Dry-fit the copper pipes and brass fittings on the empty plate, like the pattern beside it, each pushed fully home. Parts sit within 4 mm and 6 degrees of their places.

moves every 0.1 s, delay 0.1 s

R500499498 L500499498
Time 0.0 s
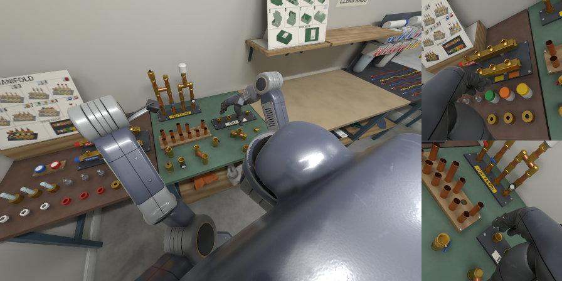C550 R525609375500600500429500571096t515488623i521606624m504606625r487607622l472604602e572611310 L437593316500600500571500429096t515512623i521394624m504394625r487393622l472396602e492595256 E456550

hold
L498498499501500500500
R500499499 L495496501502500500500
L492493501503500500500e492502504
L489491502504501500500e487502506
L486489503505501501500e485501507
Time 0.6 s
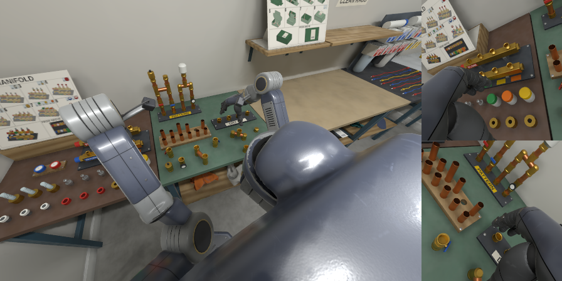C550 R525609375500600500429500571096t515488623i521606624m504606625r487607622l472604602e572611310 L434590318500600504570503429096t515512623i521394624m504394625r487393622l472396602e488595258 E456550

L483487503506501501500e483501508
L481485503506501501500e480501509
L479482503507502502500e476501510
L476479502508502503500e473502509
L474478501508502504500e470502508
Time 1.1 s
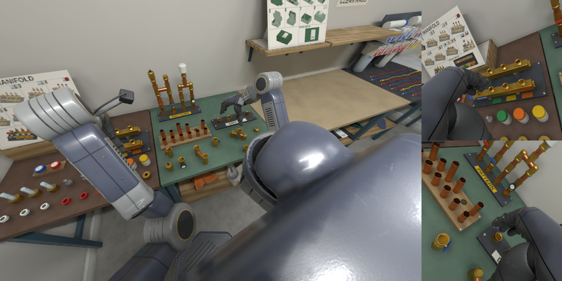C550 R525609375500600500429500571096t515488623i521606624m504606625r487607622l472604602e572611310 L424582320497599515568513428096t515512623i521394624m504394625r487393622l472396602e480595262 E456550

L473477499508503505500e467502507
L471476497508504506500e464502506
L471475496508504506500e461502504
L471475494508505507500e459502501
L472476492507505509500e458503497
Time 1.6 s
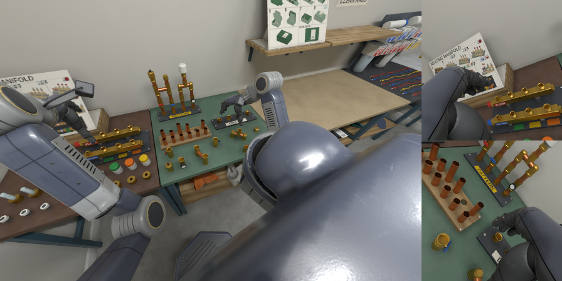C550 R525609375500600500429500571096t515488623i521606624m504606625r487607622l472604602e572611310 L407567320486594531559533426096t515512623i521394624m504394625r487393622l472396602e456596265 E456550

L473477489506505510500e456503494
L474480487504506510500e454502491
L476483485503507510500e454502487
L478485484501508511500e454502482
L480489482499508511500e455502478
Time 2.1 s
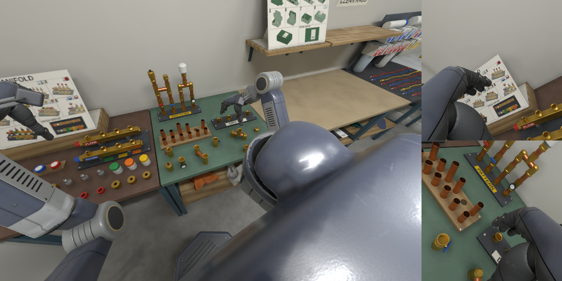C550 R525609375500600500429500571096t515488623i521606624m504606625r487607622l472604602e572611310 L392557314472588539541547422096t515512623i521394624m504394625r487393622l472396602e430597258 E456550

L481494481498508511500e457502474
L482498480497507510500e459502470
L481502479496505508500e461500467
L479506478495504505500e463499464
L478510477494502503500e466498461
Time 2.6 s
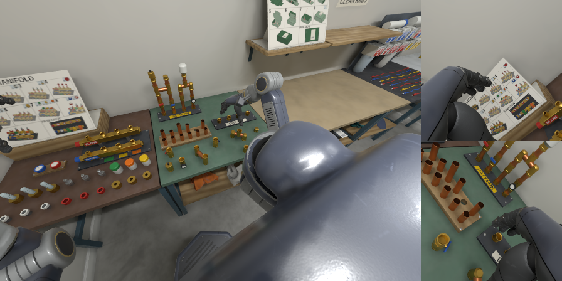C550 R525609375500600500429500571096t515488623i521606624m504606625r487607622l472604602e572611310 L381557303462585536524546415096t515512623i521394624m504394625r487393622l472396602e408598241 E456550

L478514476493501501500e470498459
L479518474492501500500e474498457
L481520472492501498500e478498456
L483522470492501497500e483498455
L484523469492501496500e487498455
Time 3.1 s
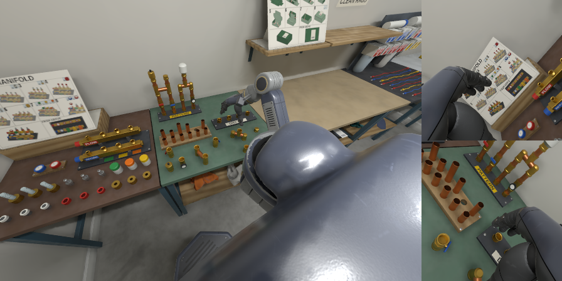C550 R525609375500600500429500571096t515488623i521606624m504606625r487607622l472604602e572611310 L371567288463590523522533408096t515512623i521394624m504394625r487393622l472396602e395597216 E456550

L486524468493500494500e491498456
L488525468493499493500e494498458
L491525468493499493500e497497460
L493524468493499492500e499497461
L495522469494499492500e502497464
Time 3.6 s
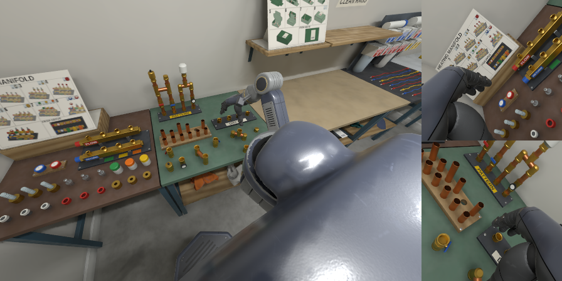C550 R525609375500600500429500571096t515488623i521606624m504606625r487607622l472604602e572611311 L365582271475596510526517405096t515512623i521394624m504394625r487393622l472396602e393596193 E456550

L497520470495498492500e504498467
L499519472496498492500e505497470
L500517474497498492500e506498473
L501515476497498492500e507498476
L502514479498498493500e507498479
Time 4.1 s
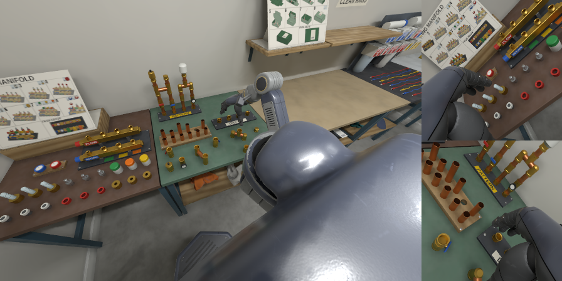C550 R525609375500600500429500571096t515488623i521606624m504606625r487607622l472604602e572611311 L365592256490599502532505405096t515512623i521394624m504394625r487393622l472396602e396595176 E456550

L502511482498498494500e506499482
L502509485499499495500e505499486
L502506488499499496500e504499489
L502504491499499497500e503499493
L501502494e502499496
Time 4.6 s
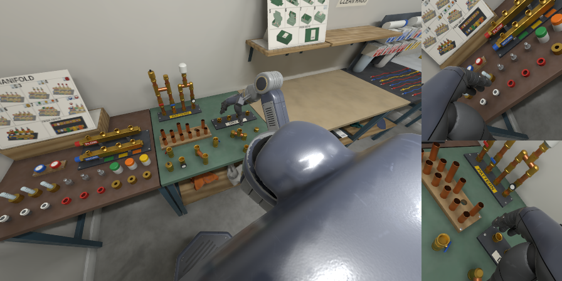C550 R525609375500600500429500571096t515488623i521606624m504606625r487607622l472604602e572611311 L366597248499600500534500406096t515512623i521394624m504394625r487393622l472396602e399594169 E456550

L501501497500500499500e501500498
hold
hold
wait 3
L501499498
hold
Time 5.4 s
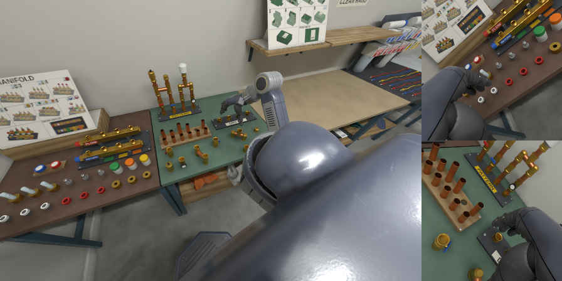C550 R525609375500600500429500571096t515488623i521606624m504606625r487607622l472604602e572611311 L367597247500600500534500406096t515512623i521394624m504394625r487393622l472396602e400594168 E456550

hold
hold
B501497498
B502490493
B504479486
B505469479
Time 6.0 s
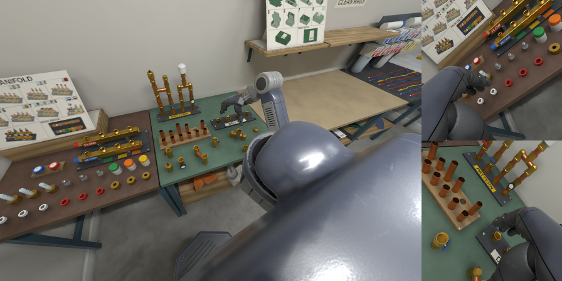C550 R526608376500600500429500571096t515488623i521606624m504606625r487607622l472604602e573611312 L367598248500600500534500406096t515512623i521394624m504394625r487393622l472396602e400594169 E456550

B507460473
B508452468
B509445464
B509441461
B510438458
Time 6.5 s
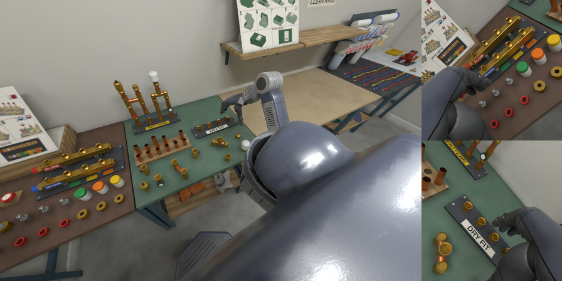C550 R526609375500600500429500571096t515488623i521606624m504606625r487607622l472604602e576611313 L367598248500600500534500406096t515512623i521394624m504394625r487393622l472396602e401594173 E456550

B510436457
B510436457
B509438458
B509441460
B509446464
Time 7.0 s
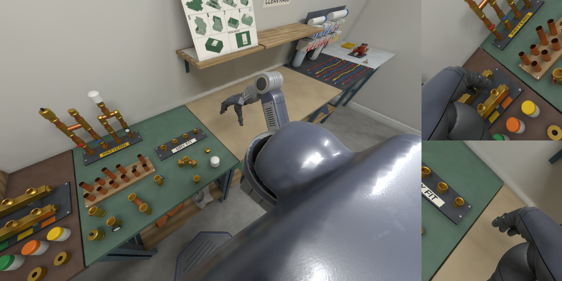C551 R525609375500600500429500571096t515488623i521606624m504606625r487607622l472604602e575611312 L367597247500600500534500406096t515512623i521394624m504394625r487393622l472396602e401594172 E456550

B508453468
B507461473
B505469479
B504479486
B502489493
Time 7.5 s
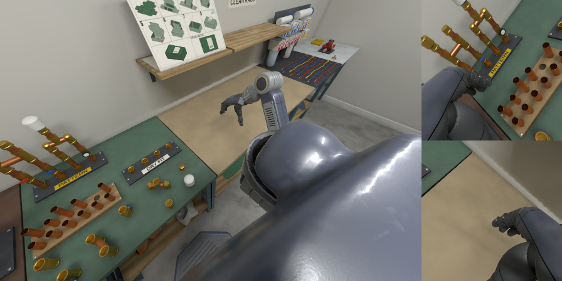C551 R525609375500600500429500571096t515488623i521606624m504606625r487607622l472604602e572611310 L366597247500600500534500406096t515512623i521394624m504394625r487393622l472396602e399594167 E456550

hold
hold
hold
hold
hold
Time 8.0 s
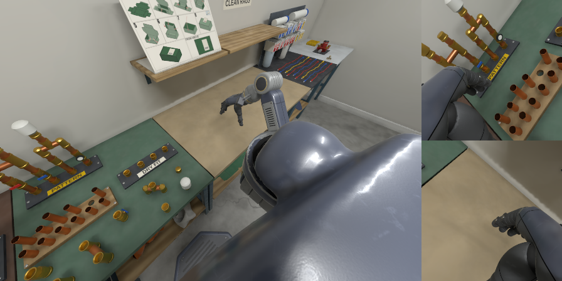C550 R525609375500600500429500571096t515488623i521606624m504606625r487607622l472604602e573611311 L367598247500600500534500406096t515512623i521394624m504394625r487393622l472396602e400594169 E456550

hold
hold
hold
hold
E507500
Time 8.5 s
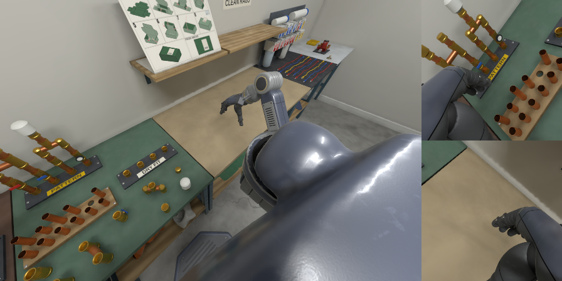C550 R525609375500600500429500571096t515488623i521606624m504606625r487607622l472604602e572611311 L367597247500600500534500406096t515512623i521394624m504394625r487393622l472396602e400594168 E456550

E528500
E558500
E591501
E618501
E636501
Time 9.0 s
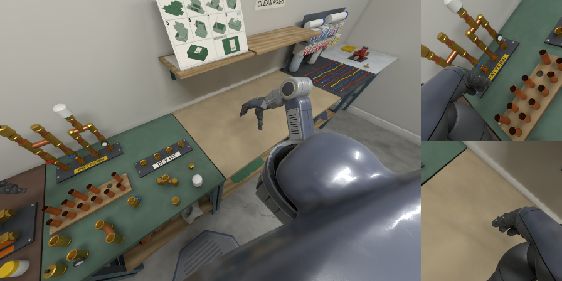C551 R564609364500600500451500587096t515488623i521606624m504606625r487607622l472604602e592611289 L377597284500600500507500400096t515512623i521394624m504394625r487393622l472396602e387594199 E472550

E643501
E637501
E620501
E592501
E557501
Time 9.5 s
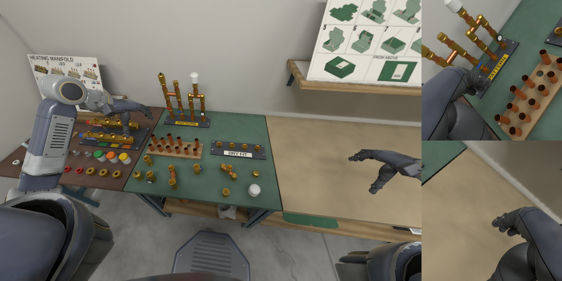C551 R639609289500600500522500598096t515488623i521606624m504606625r487607622l472604602e609611215 L446597354500600500439500421096t515512623i521394624m504394625r487393622l472396602e397594284 E514550

hold
hold
hold
hold
hold
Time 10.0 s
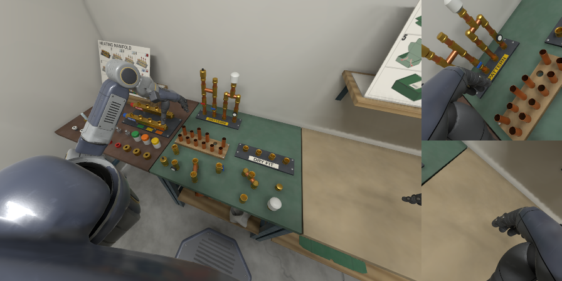C551 R646609269500600500536500593096t515488623i521606624m504606625r487607622l472604602e606611200 L464597361500600500428500430096t515512623i521394624m504394625r487393622l472396602e406594299 E522551

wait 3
Li501500500r500516501l500505502
Li502500500m501500500r500544493l502529507
Lm502500500r502563465l506558492
Li502500500r503549448l507559464
Lr502521456l505535455
Lr501504479l501509468
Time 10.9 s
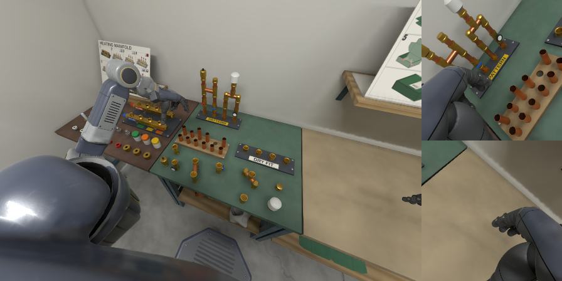C551 R646609269500600500536500593096t515488623i521606624m504606625r487607622l472604602e606611200 L464597361500600500428500430096t515512623i523395624m506394625r490459581l479460584e406594299 E522551

Lr500501496l500500488
Lr500500498
Lr500500496l501500495
Ri501500500m501500500r500484501l500495502 Lr500499496l500499497
Ri502500500r500456492l502471507 Lr500500498l500499497
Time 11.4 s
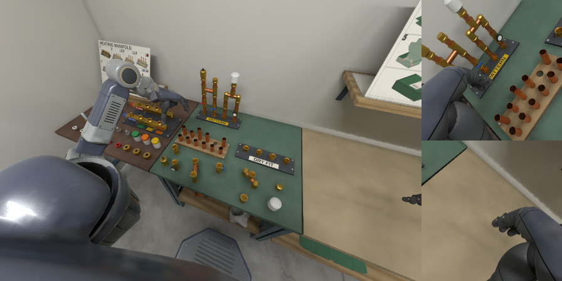C551 R646609269500600500536500593096t515488623i521606624m504606625r487607622l472604602e606611200 L464597361500600500428500430096t515512623i524395624m506394625r490460569l479462562e406594299 E522551

Rm502500500r502437465l506442492 Lr500500499
Ri502500500r503451448l507441464
Rr502477456l505465455
Rl501491468
Rr500500495l500501486
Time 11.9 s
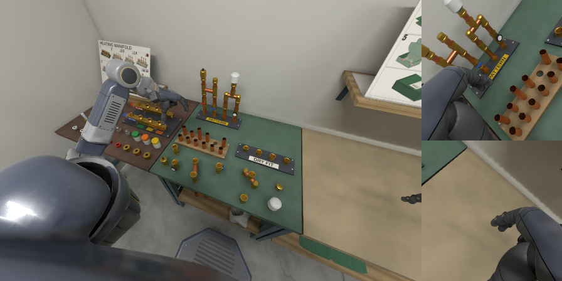C551 R646609269500600500536500593096t515488623i524605624m506606625r490540572l479538569e606611200 L464597361500600500428500430096t515512623i524395624m506394625r490460566l479461560e406594299 E522551

Rt500502501i500496501m500498500r500501496l501501494 Lt500498501i500504501m500502500
R497500501t500510501i500486501m500489500l501500496 L501502501t500490501i500514501m500511500
R493500504500499500500t500511501i500486501m500488500 L504506503t500489501i500514501m500512500
R487499509500497500500t500514501i500489500m500488500r500500499 L509513506t500486501i500511500m500512500
R481499515500496500500t500512500i500490500m500488500 L513520510500499500500t500488500i500510500m500512500
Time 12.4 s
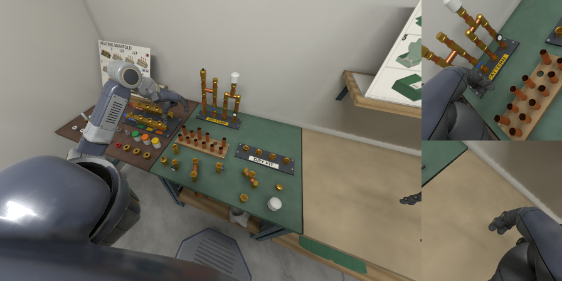C551 R644609270500600500535500594081t515498624i524592626m506596625r490540566l479539560e606611201 L466599363500600500428500430081t515502624i524408626m506404625r490460566l479461560e407595300 E522551

R473500521500494500500t500513500i500489500m500488500 L518528515500498500500t500487500i500511500m500512500
R466500526500493500500t500512500i500489500m500488500 L523535519t500488500i500511500m500512500
R459499531500492500500t500512500i500489500m500488500e504501515 L525538521501498500500t500488500i500511500m500512500
R455499534500490500500t500510500i500489500m500488500e506499518 L525538520501498500500t500490500i500511500m500512500
R453499536501490500500t500509500i500494500m500495500e507499523 L521532517t500491500i500506500m500505500
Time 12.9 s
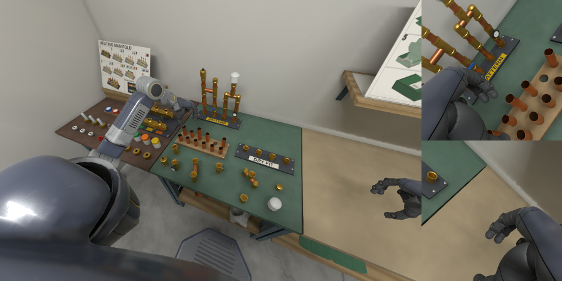C551 R628609283500600499524501597050t515514625i524578626m506580625r490540566l479539560e607612206 L476615372500600500430499428049t515486625i524422626m506420625r490460566l479461560e414601302 E522551

R451499537501490500500t500502500i500496500m500495500e508498527 L517525514501499500500t500498500i500504500m500505500
R451499537500490500500t500503500m500497500e509495531 L512518509t500497500
R452499537500490501500t500501500i500497500m500498500e508493534 L507511505t500499500i500503500m500502500
R452500537501490501500t500507499i500496499m500496499r500500498l500500498e507492536 L503504502500499499500t500493499i500504499m500504499r500500498l500500499
R452500537501490500500t500502500i500500499m500499500r501500500l500501500 Lt500498500i500500499m501501500r500500499l501500500
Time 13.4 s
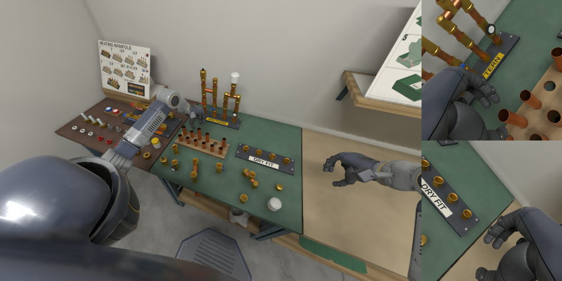C551 R598609305500600499502501600033t515522625i524569626m506571625r490540566l479539560e612609226 L485629379500600500431500427033t515478625i524431626m506429625r490460566l479461560e420605305 E522551

R451499537501490500500i500501500r500500501l500500501 Li500499500r500500501
R452500537500490500500r500500501l500500501 L499499499r500500501l500500501
R452503537500490500500
R452505537501490500500e491489540
R452510536501490501500e488491537
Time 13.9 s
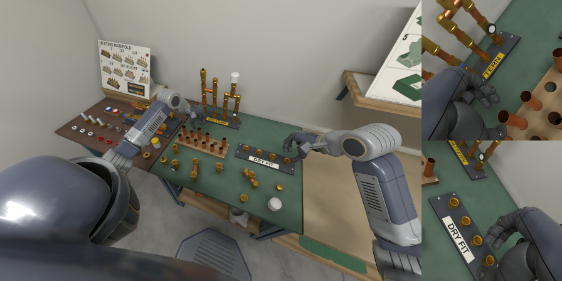C551 R571610326500600499483501598031t515524625i524570626m506570625r490540566l479539560e610603250 L485629379500600500432500427031t515476625i524430626m507430625r490460566l478461560e420604304 E522551

R452514536501490501500e483494535
R453518537501490500500e479495534
R454521537501490500500e476495532
R454523536501490500500e474495530
R454523535501490500500e471494530
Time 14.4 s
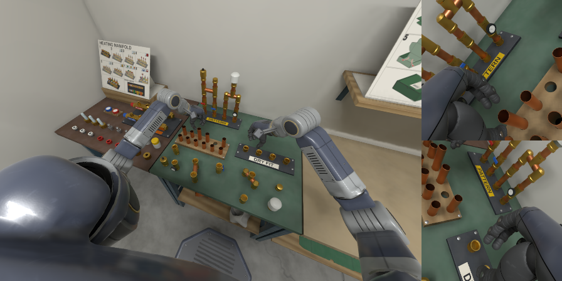C551 R546618345500600499466501594031t515524625i524570626m506570625r490540566l479539560e601600266 L485629379500600500432500427031t515476625i524430626m507430625r490460566l478461560e421605304 E522551

R458523533501491501500e470494527
R463522530501492501500e471494522
R470519524502494500500
R477515518501495500500
R486510513501496501500
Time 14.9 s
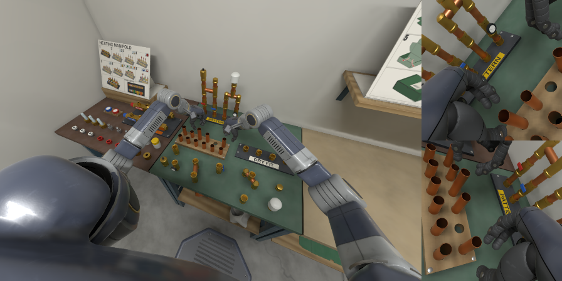C551 R522631363501600499450501587031t515524625i524570626m506570625r490540566l479539560e582595281 L485629379500600500432500427031t515476625i524430626m507430625r490460566l478461560e421605304 E522551

R492506507
R497503502
R500500500
hold
hold
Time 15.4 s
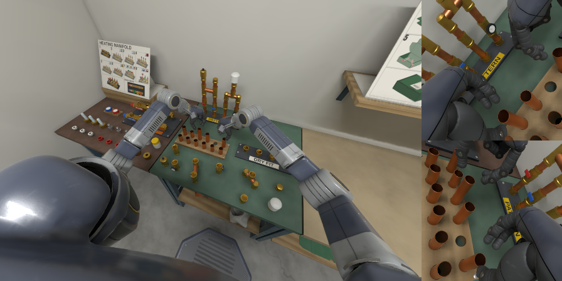C551 R518634366500600500448500585031t515524625i524570626m506570625r490540566l479539560e579595283 L485629379500600500432500427031t515476625i524430626m507430625r490460566l478461560e421605304 E522551

hold
hold
R502499497 L501499498
hold
hold
L501499499
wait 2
R500501498
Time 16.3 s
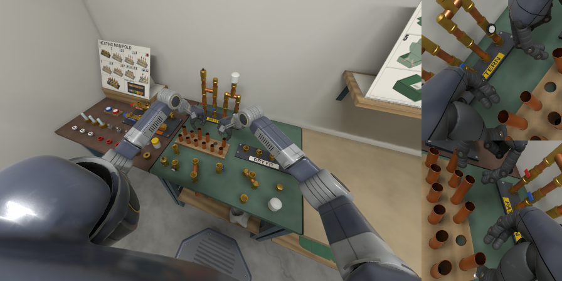C551 R519634366500600500448500585031t515524625i524570626m506570625r490540566l479539560e580595282 L485629379500600500432500427031t515476625i524430626m507430625r490460566l478461560e421605304 E522551

R500503498
R500507498
R500510497
R500512497
R501513498
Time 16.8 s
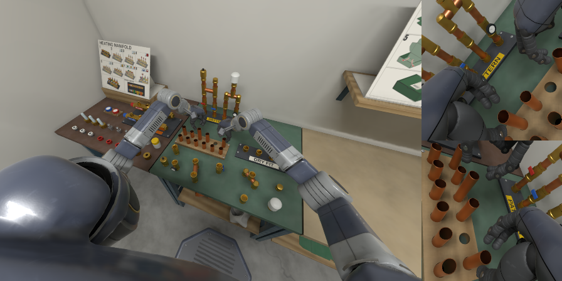C551 R518638365500600500448500585031t515524625i524570626m506570625r490540566l479539560e579597281 L485629379500600500432500427031t515476625i524430626m507430625r490460566l478461560e421605304 E522551

R501510499
R500505499
R500502499
hold
hold
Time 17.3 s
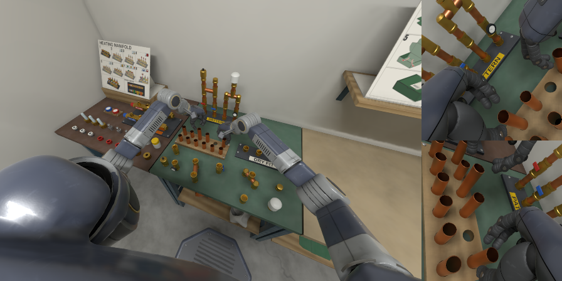C551 R518642366500600500448500585031t515524625i524570626m506570625r490540566l479539560e578599281 L485629379500600500432500427031t515476625i524430626m507430625r490460566l478461560e421605304 E522551

Rt500503500i500497500m500497500
Rt500506500i500494500m500490500
Rm500493500
Rt500505500i500494500m500495500
Rt500505500i500494500m500497500
Rt500505499i500498499m500497499
Rt500510497i499496498m500493497r500500497l500500497
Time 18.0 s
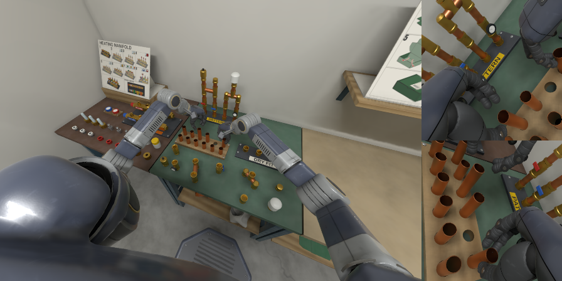C551 R518642365500600500448500585017t515530625i524561626m506563626r490540566l479539560e578599281 L485629379500600500432500427031t515476625i524430626m507430625r490460566l478461560e421605304 E522551

Rt501514495i499495498m500491496l501500497
Rr500500497
R501496498t500514495m500491496r500500497l501501497
R501492498t500510497i499497499m500492497r500500497
R501485499r500500497
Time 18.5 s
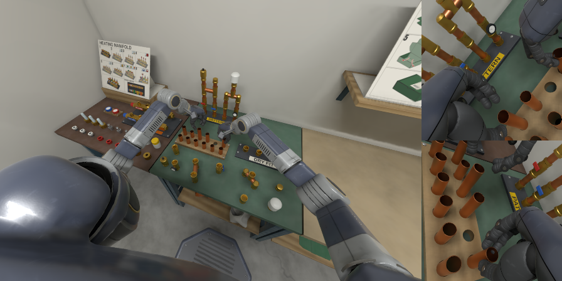C551 R519641365500600500448500585014t516532624i524560625m506562625r490540562l479540556e579598281 L485629379500600500432500427031t515476625i524430626m507430625r490460566l478461560e421605304 E522551

R502477499r500500497l500500498e504489506
R508471497l500500498e509487505
R515469496500502500500t499512496m499492496r500501497l500500498
R524473495500503500500t499511497l500501498
R533480494500504500500
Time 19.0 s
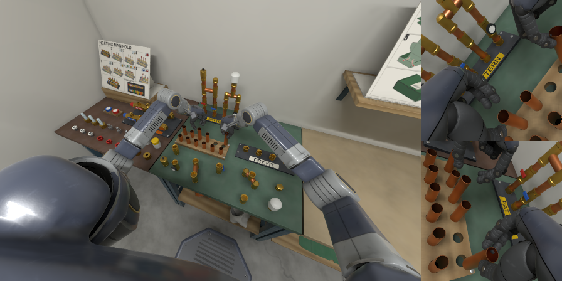C551 R522629365500600500449500586014t516532624i523560625m506562626r490540559l479540553e583594282 L485629379500600500432500427031t515476625i524430626m507430625r490460566l478461560e421605304 E522551

R539489493500505500500r499501499
R541497492500505500500
R538506492500505500500
R531513493500504500500r500501499l500501499e514507486
R521513495
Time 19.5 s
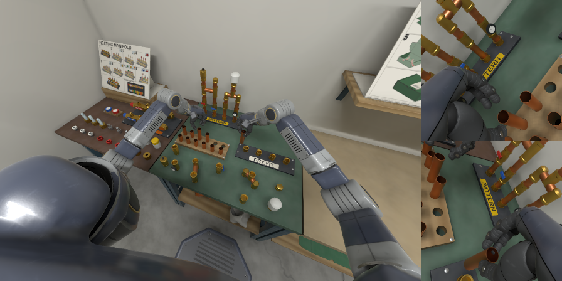C551 R544626362500600500458500591014t516531624i523560625m505561625r490541557l478541552e595597273 L485629379500600500432500427031t515476625i524430626m507430625r490460566l478461560e421605304 E522551

R513509497499501500500
R506505498
R502501499500501499500
hold
hold
